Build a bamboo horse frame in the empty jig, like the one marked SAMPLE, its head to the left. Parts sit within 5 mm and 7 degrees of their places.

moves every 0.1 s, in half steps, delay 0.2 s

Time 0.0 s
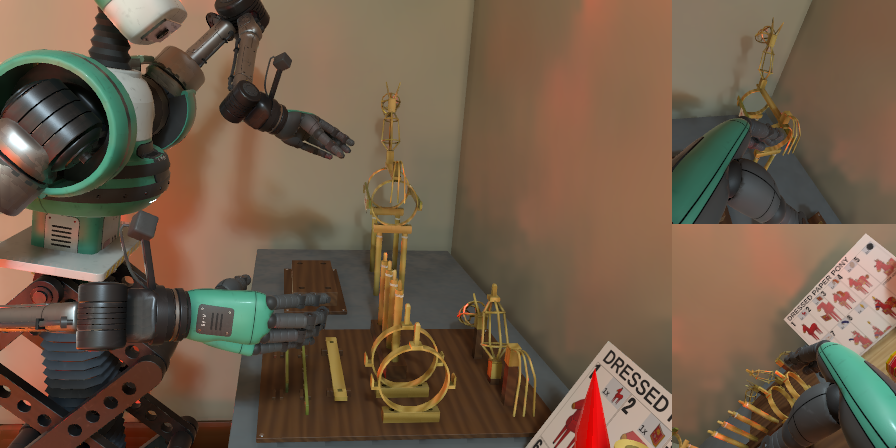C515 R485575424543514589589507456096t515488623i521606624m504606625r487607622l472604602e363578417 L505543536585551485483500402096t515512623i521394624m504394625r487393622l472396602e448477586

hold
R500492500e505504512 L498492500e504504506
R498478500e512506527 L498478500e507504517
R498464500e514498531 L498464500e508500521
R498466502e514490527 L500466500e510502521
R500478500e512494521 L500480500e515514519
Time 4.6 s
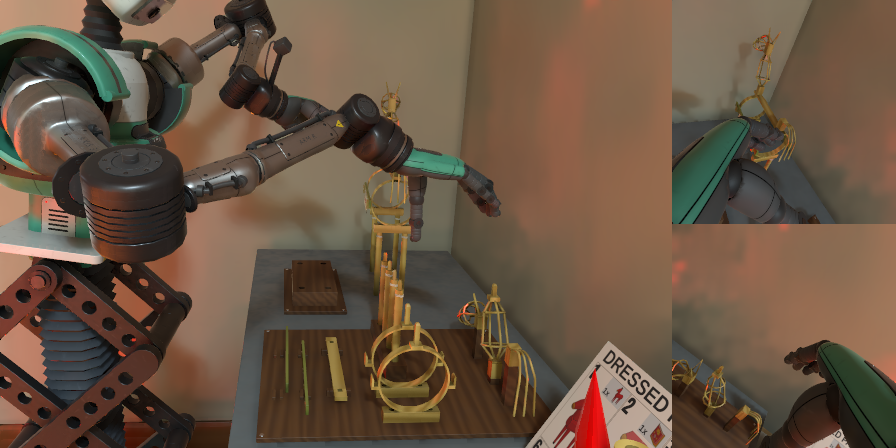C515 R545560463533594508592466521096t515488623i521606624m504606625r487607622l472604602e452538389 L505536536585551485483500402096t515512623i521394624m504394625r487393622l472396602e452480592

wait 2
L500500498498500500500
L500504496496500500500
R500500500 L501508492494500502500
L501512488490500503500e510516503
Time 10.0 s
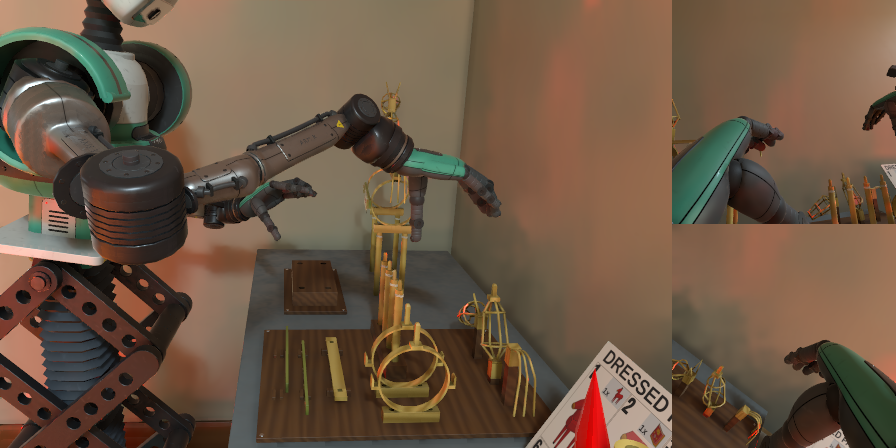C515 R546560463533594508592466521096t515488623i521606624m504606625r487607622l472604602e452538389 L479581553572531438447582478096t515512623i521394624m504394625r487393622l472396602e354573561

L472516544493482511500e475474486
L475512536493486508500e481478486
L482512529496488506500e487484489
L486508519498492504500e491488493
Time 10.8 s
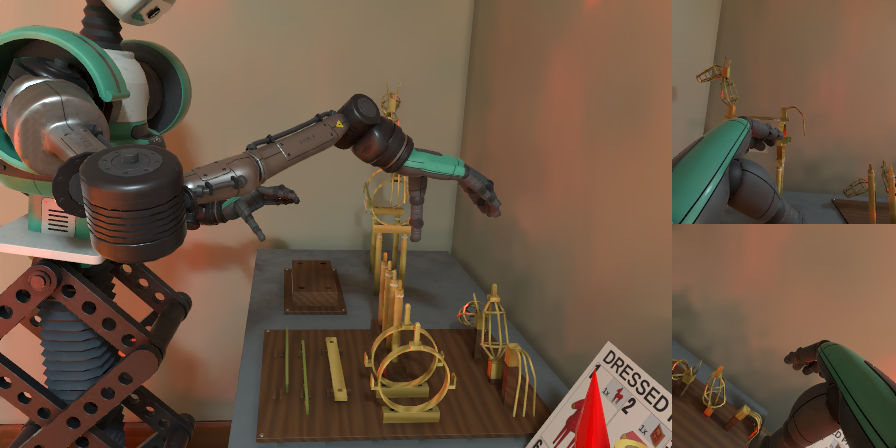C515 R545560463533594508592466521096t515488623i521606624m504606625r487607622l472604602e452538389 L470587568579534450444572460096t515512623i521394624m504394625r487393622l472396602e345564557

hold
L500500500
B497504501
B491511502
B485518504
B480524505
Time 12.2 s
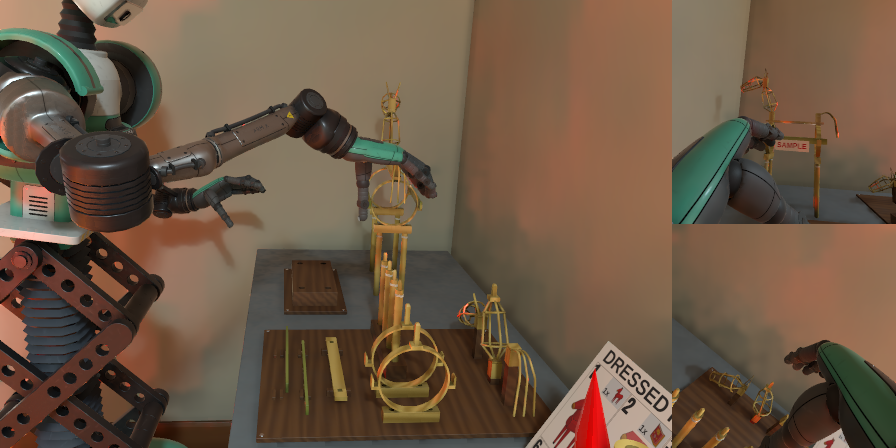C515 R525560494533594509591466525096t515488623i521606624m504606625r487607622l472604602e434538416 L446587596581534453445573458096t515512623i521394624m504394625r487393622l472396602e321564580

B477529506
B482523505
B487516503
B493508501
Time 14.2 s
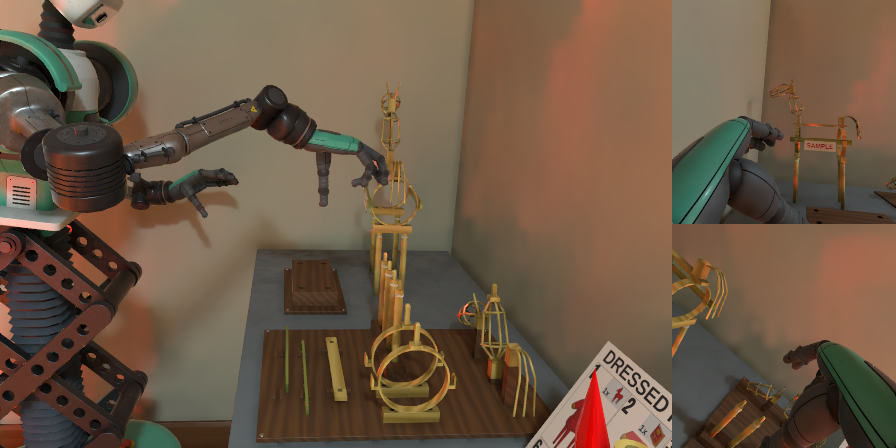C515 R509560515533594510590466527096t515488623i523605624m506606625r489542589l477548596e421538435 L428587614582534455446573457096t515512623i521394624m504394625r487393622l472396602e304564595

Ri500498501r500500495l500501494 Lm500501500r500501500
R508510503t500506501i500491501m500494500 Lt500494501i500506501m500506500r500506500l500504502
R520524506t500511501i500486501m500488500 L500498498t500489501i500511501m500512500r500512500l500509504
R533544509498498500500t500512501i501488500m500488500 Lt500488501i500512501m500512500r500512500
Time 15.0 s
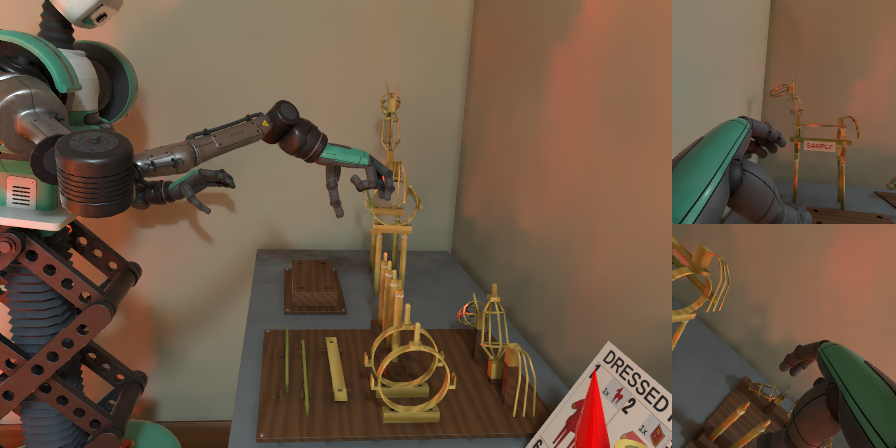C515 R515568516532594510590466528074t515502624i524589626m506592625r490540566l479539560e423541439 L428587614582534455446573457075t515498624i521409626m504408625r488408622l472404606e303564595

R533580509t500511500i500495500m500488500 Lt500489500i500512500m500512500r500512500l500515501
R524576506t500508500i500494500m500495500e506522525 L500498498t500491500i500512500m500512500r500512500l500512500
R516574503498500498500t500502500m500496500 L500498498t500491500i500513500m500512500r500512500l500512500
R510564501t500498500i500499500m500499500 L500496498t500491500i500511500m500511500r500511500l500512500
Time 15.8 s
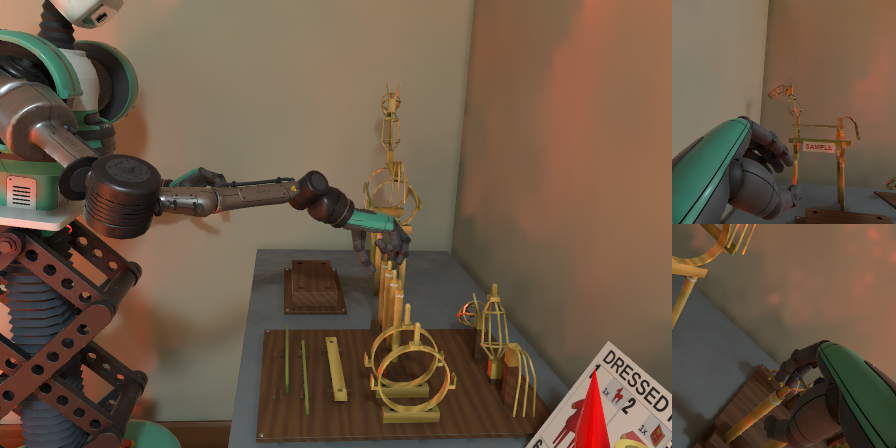C515 R526598519531595509590467530037t515520624i524573625m506572625r490540566l479539560e427551450 L428585613583535456446573458020t515472625i521438626m504437625r488437622l472434609e303563595

hold
hold
Lt500491498i500505499m500503499
R500498500t500502500i500498500m500497500l500500499 Lt500499500i500499500m500500499
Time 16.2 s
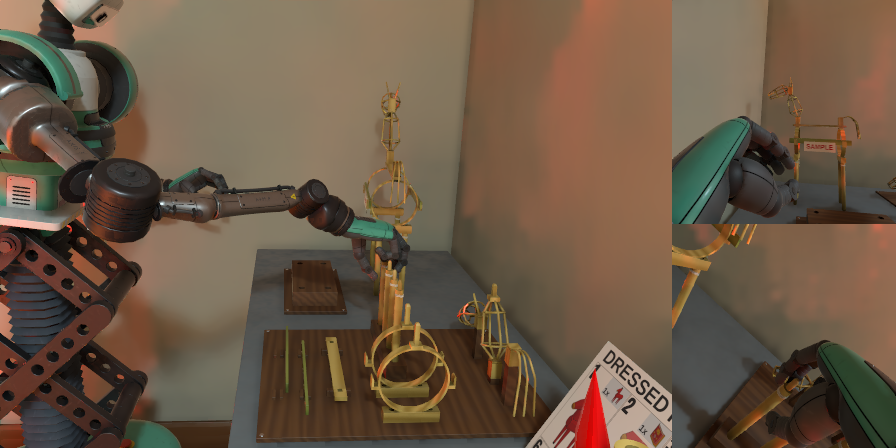C515 R526600519531594509590467530034t515522624i523572625m506572625r490540566l479539560e426552451 L428586613583535456447573458014t515468624i521440625m504439625r488438622l472437609e303563594

R498496502t500508500i500492500m500492500 Lm500499500
R498494506500498500500t500511500i500489500m500489500
Rt500510500i500489500m500489500
Rt501500500i500499500m500499500r500500499
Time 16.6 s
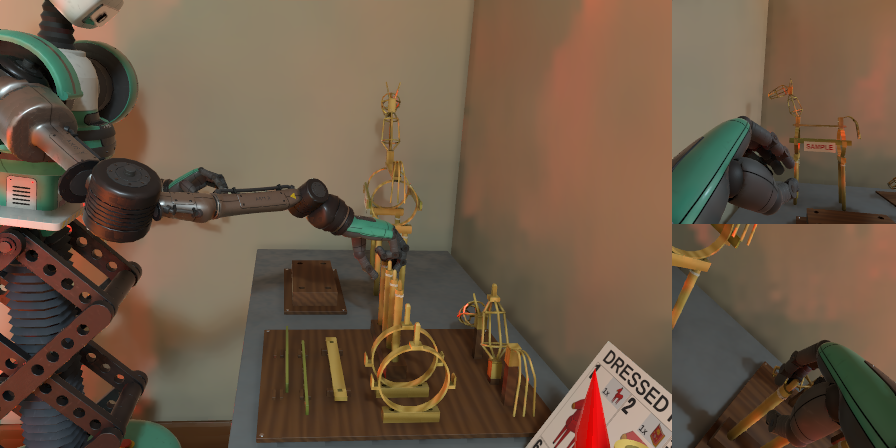C515 R526600519531594509590467530025t515527624i523567625m506567625r490540567l478539559e426552450 L428586613583535456447573458012t515466624i521440625m504439625r488438622l472437609e303563594

Rt500504499i500498499m500498499r500500498l501500499
Rt500502500i500497500m500497500r500500499l501500500
hold
Rt500502501r500500501l500500501
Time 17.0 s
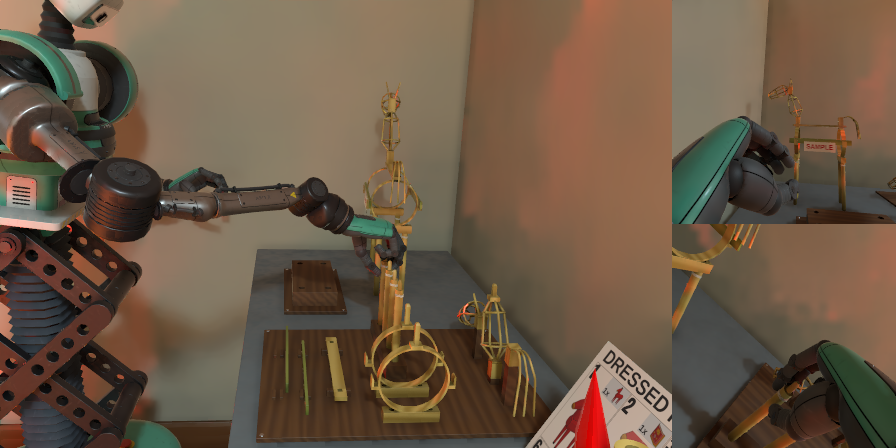C515 R526599520531594510589467531012t515533624i523561625m506561625r490540565l479539559e426552451 L428586613583535456447573458013t515467624i521439625m504439625r488438622l472437609e303563594

Rt500502499i500500499m500500499
Rt500507498i500499499m500499499r500500498l500501498
Rt501510496i499496498m500497498r500500497l501500497
Rt501508497m500496498l501500497
Rt501508497i499494498m500495498r500500497l500500498
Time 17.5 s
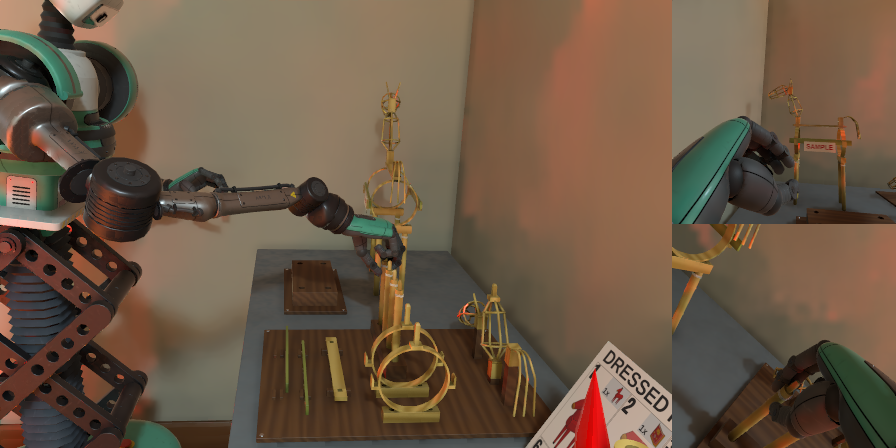C515 R526599520531595510589467531009t515535624i524559625m506559625r490540566l479539559e426552451 L428586613583535456447573458013t515467624i521439625m504439625r488438622l472437609e303563594

R500496500t501507498r500500497l500500498
R500484500t501508498l500500498
R500472500i499495499r500500497l500501498
R500464500
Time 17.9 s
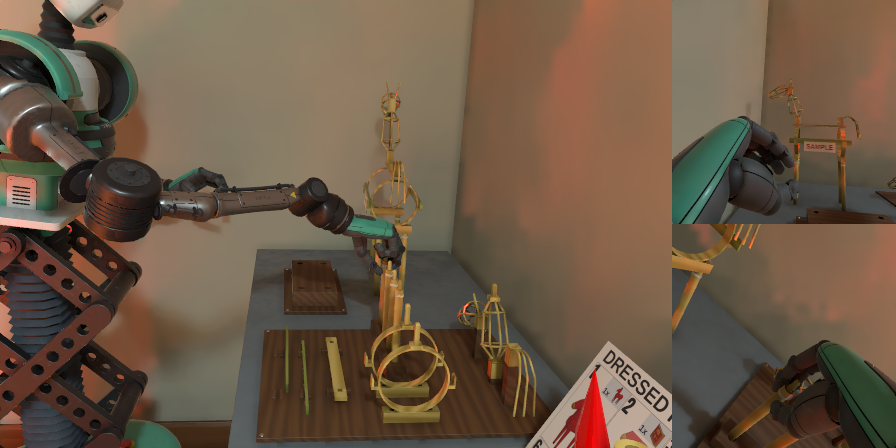C515 R526599520531595510589467531006t515536623i524558625m506558624r491540562l479539556e426552451 L428586613583535456447573458013t515467624i521439625m504439625r488438622l472437609e303563594

R500462500r500501497l500501498
R500464500
R498470500
R498482502t501509497i499495498r499501499l500501499
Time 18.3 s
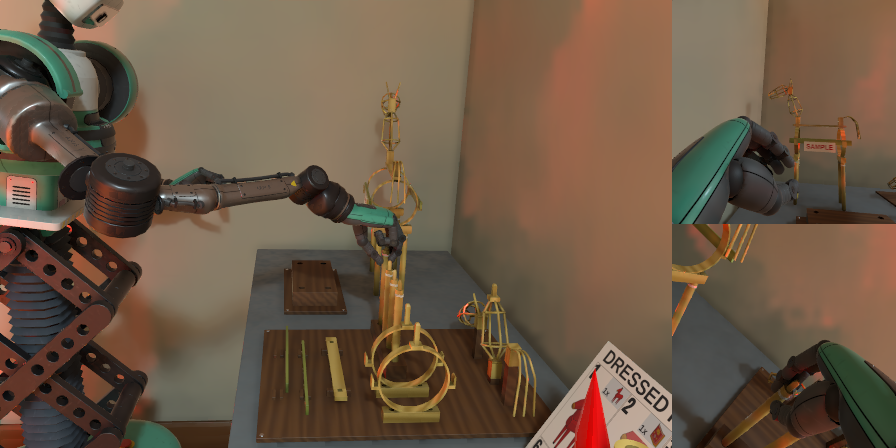C515 R526593520531594510589467531006t515536623i524558625m506557624r491540559l479540553e427550449 L428586613583535456447573458013t515467624i521439625m504439625r488438622l472437609e303563594

hold
hold
Rr500501499l500500499
R500498500l501499501
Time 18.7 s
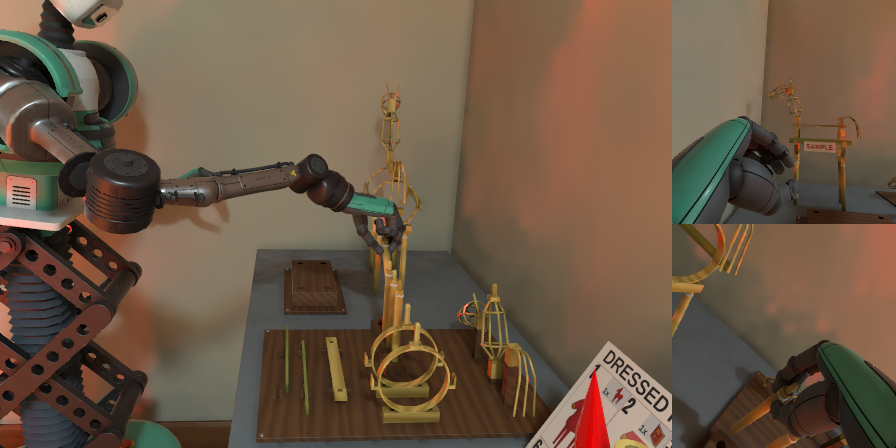C515 R526589520531595509589467531006t515537623i524558625m506557624r490542557l478541552e427549449 L428586613583535456447573458013t515467624i521439625m504439625r488438622l472437609e303563594

Rr500501499
hold
Rl501499501
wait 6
R495486508
R486472521500498500500
R472474544500496502500
R457488567498494504500e511498517
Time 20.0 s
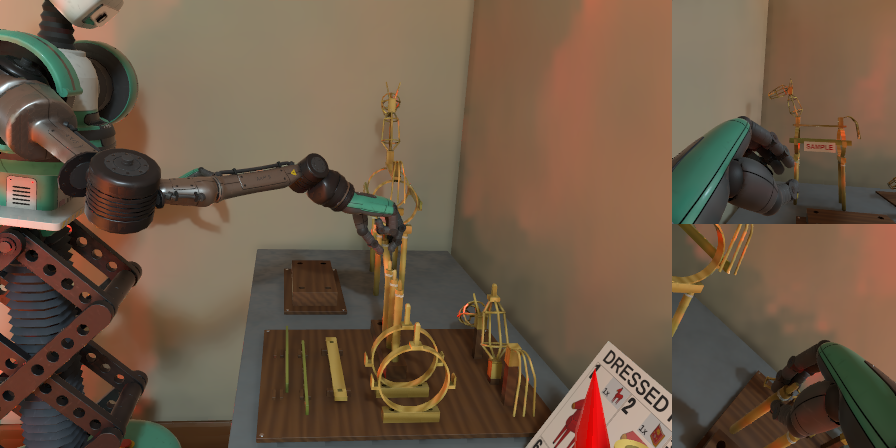C515 R526588520531595509589467531006t515537623i524558625m506557624r490543556l479540553e427549449 L428586613583535456447573458013t515467624i521439625m504439625r488438622l472437609e303563594

R447498584498492506500e514504525
R445498590498492506500e514508531
R445500592500492506500e513512539
R445498592500490504500e515510543
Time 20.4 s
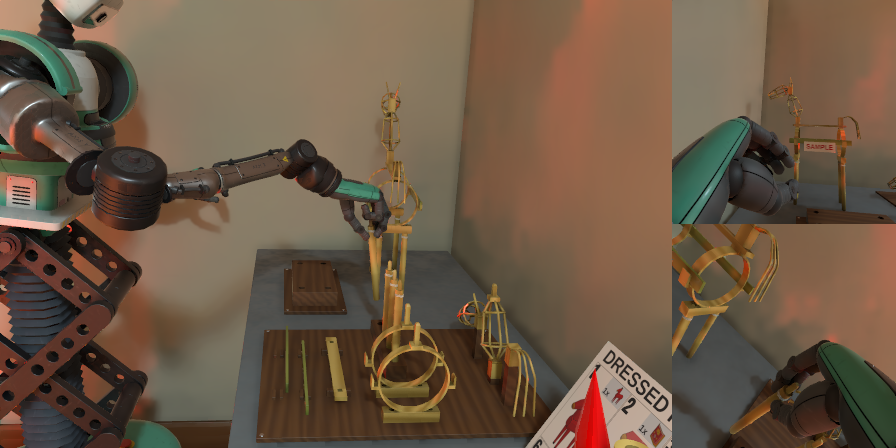C515 R518585533529595510589469535006t515537623i524558625m506557624r490543556l479540553e429548452 L428586613583535456447573458013t515467624i521439625m504439625r488438622l472437609e303563594

R448498594500490506500e516508549
R452498597500492506500e519506560
R460496601500492506500
R464500601498490506500
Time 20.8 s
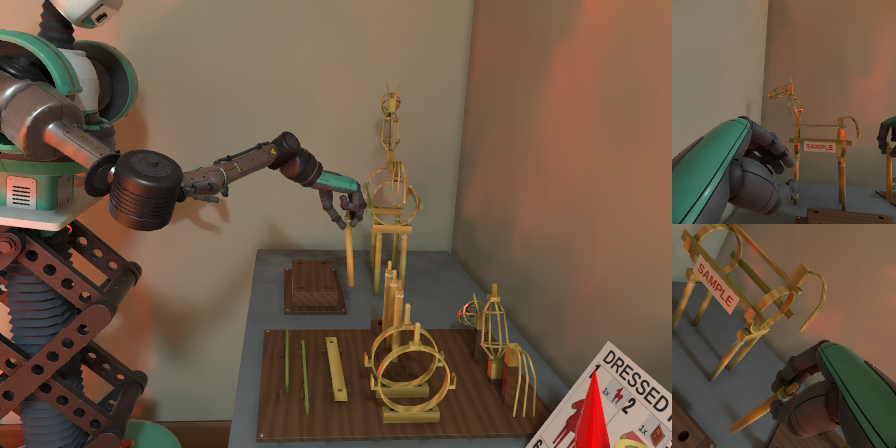C515 R507585551525596511587473540006t515537623i524558625m506557624r490543556l479540553e432551461 L428586613583535456447573458013t515467624i521439625m504439625r488438622l472437609e303563594

R472498604498490506500
R476496604500490504500
R480496607500490504500e511488589
R484498605500490504500e507482591
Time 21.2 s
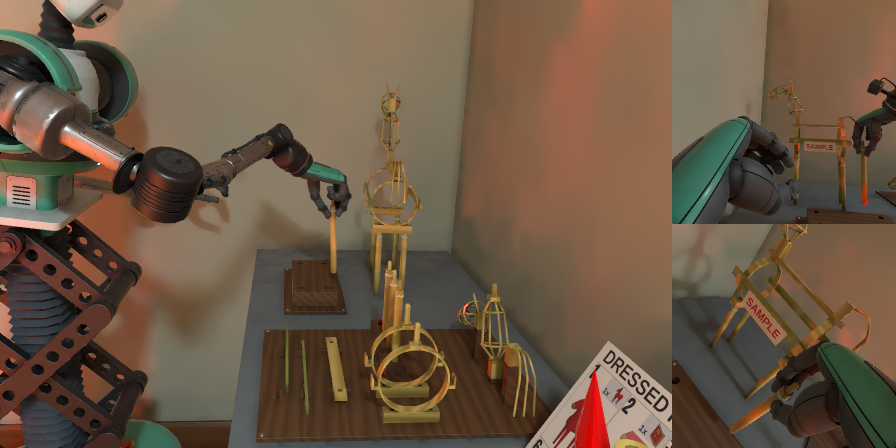C515 R499584572520597511586477546006t515537623i524558625m506557624r490543556l479540553e436551476 L428586613583535456447573458013t515467624i521439625m504439625r488438622l472437609e303563594

R486500601500492506500e501480592
R487504589500492504500e498476582
R491516561500494502500e500476554
R496528532e502480526
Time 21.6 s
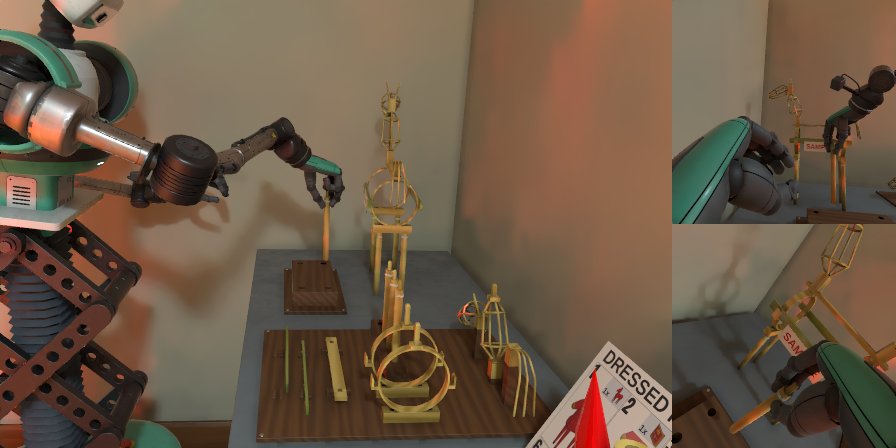C515 R496584594515598512583481552006t515537623i524558625m506557624r490543556l479540553e438548495 L428586613583535456447573458013t515467624i521439625m504439625r488438622l472437609e303563594

R499528510e503488508
R502518502502500500500e502492500
R502510500e504492498
Re504492498
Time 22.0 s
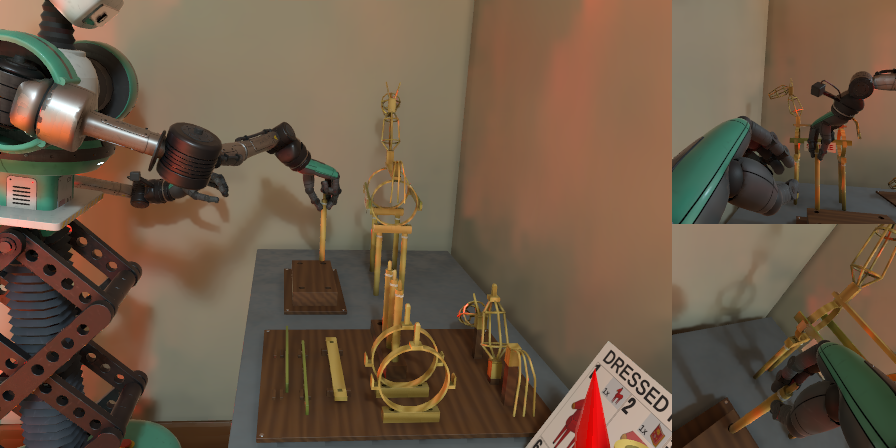C515 R494589603514598511582482554006t515537623i524558625m506557624r490543556l479540553e438544503 L428586613583535456447573458013t515467624i521439625m504439625r488438622l472437609e303563594

hold
R500498500
hold
hold
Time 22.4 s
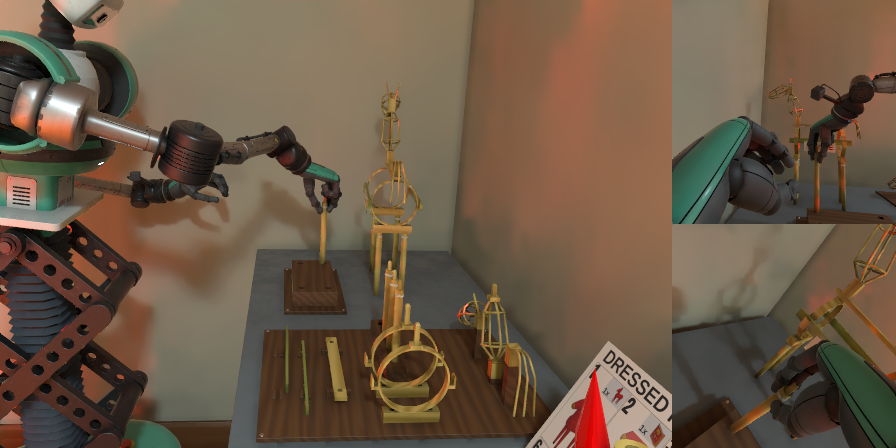C515 R494590603514598512582482554006t515537623i524558625m506557624r490543556l479540553e438543503 L428586613583535456447573458013t515467624i521439625m504439625r488438622l472437609e303563594

R502498500e502492500
R504494500e504486502
R504494500e504488502
hold
hold
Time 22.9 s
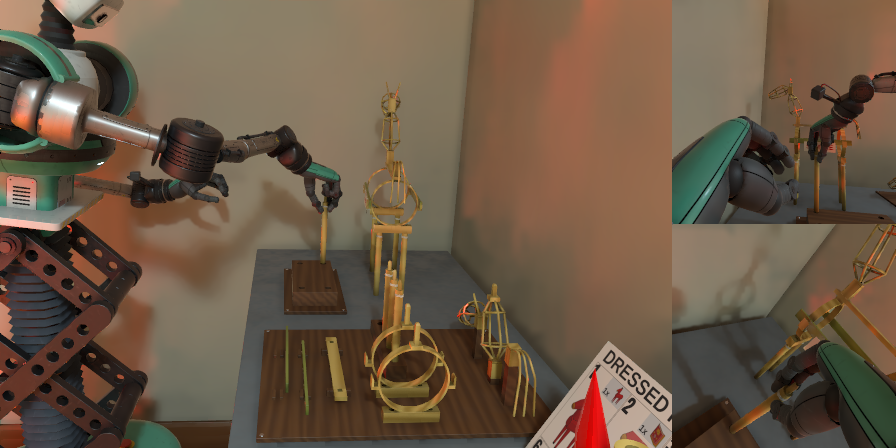C515 R495590603514598512582482554006t515537623i524558625m506557624r490543556l479540553e439541503 L428586613583535456447573458013t515467624i521439625m504439625r488438622l472437609e303563594

hold
R498500502500500498500
R496502502
R496506502500500498500
R500508500
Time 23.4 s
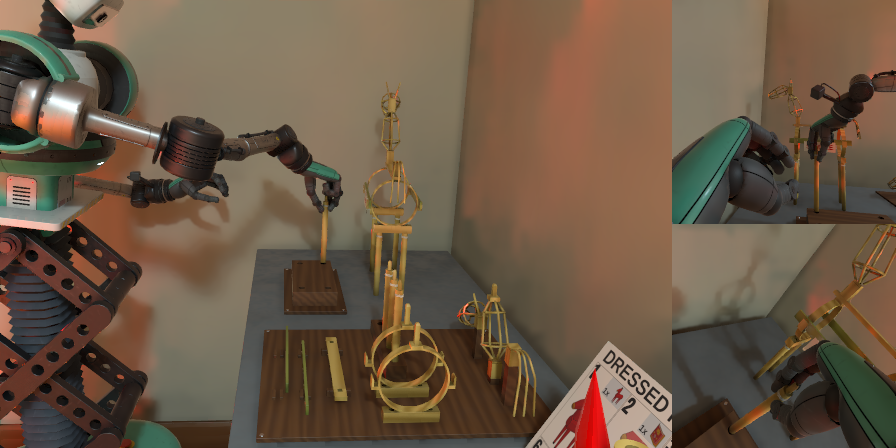C515 R495590603514598512582481554006t515537623i524558625m506557624r490543556l479540553e439541503 L428586613583535456447573458013t515467624i521439625m504439625r488438622l472437609e303563594

R500510500
R500512500
hold
hold
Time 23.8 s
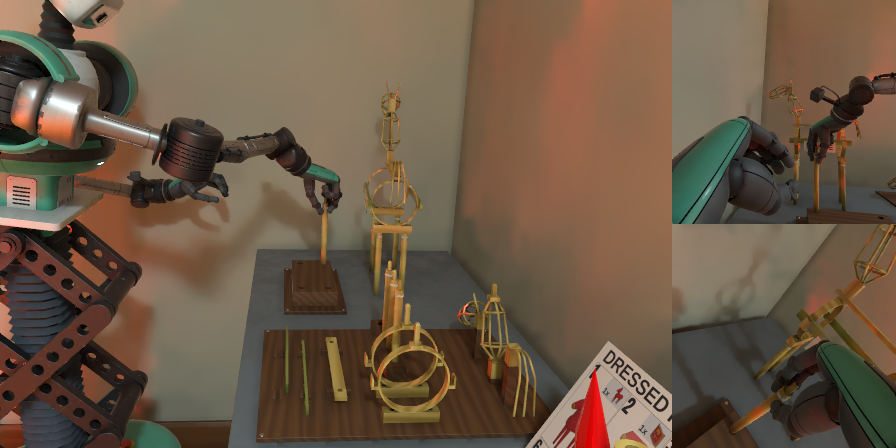C515 R495591603515598512582481554006t515537623i524558625m506557624r490543556l479540553e439542503 L428586613583535456447573458013t515467624i521439625m504439625r488438622l472437609e303563594

hold
R500510498
R500520498
R500526498
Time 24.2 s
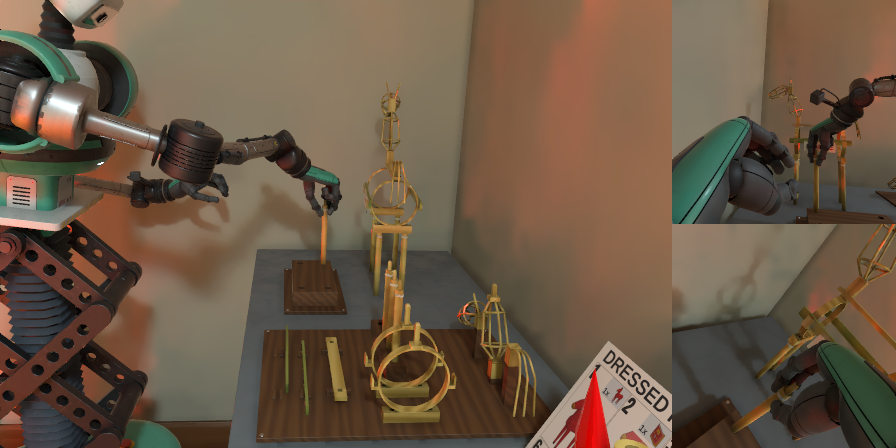C515 R494592603515598512582481554006t515537623i524558625m506557624r490543556l479540553e438542503 L428586613583535456447573458013t515467624i521439625m504439625r488438622l472437609e303563594

R500522500
R500520500
R500516500
R500510500
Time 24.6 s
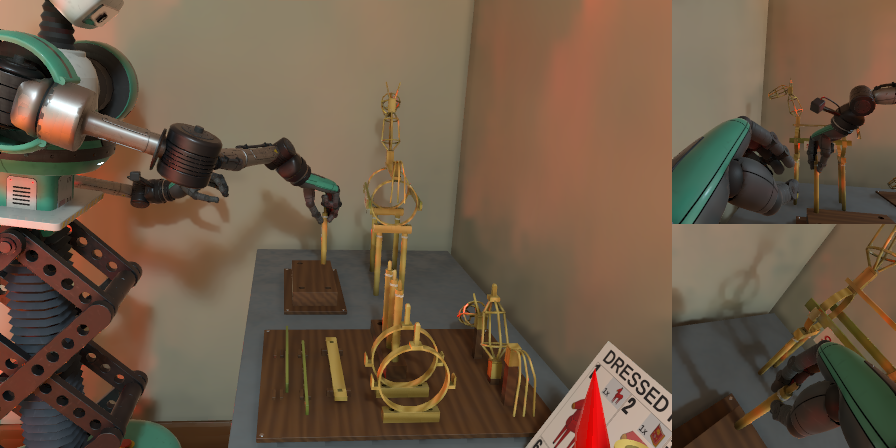C515 R494597603515598512582481554006t515537623i524558625m506557624r490543556l479540553e438544503 L428586613583535456447573458013t515467624i521439625m504439625r488438622l472437609e303563594

hold
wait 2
R502498498t500504498i499497499m500498499l500499501
Rt500499500i500499500m500499500l500500501
Ri500501500m500501500l500501500
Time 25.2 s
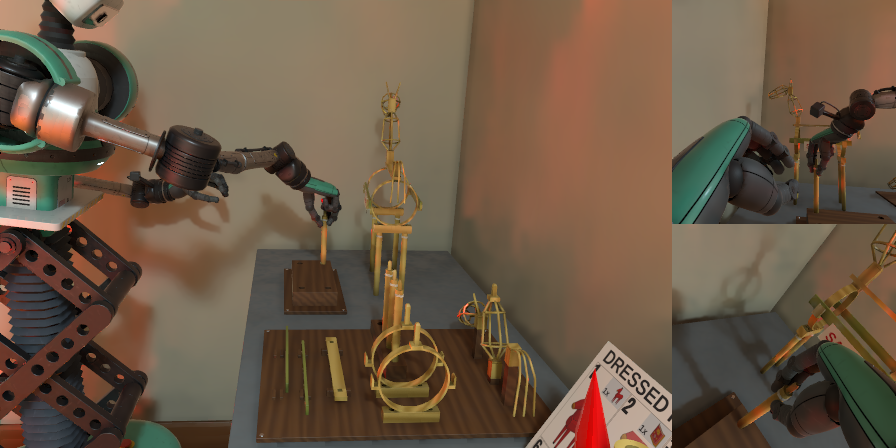C515 R494599603515598512582481554005t515537623i524558625m506557624r490543556l479540553e437545504 L428586613583535456447573458013t515467624i521439625m504439625r488438622l472437609e303563594

R500494500t500499500i500502500m500502500l500501500
R498476498t500499500i500503500m500503500
R500454494t500498500i500503500m500503500
R502436472500502498500t500491500i500509500m500509500r500499504l501499502e519472465
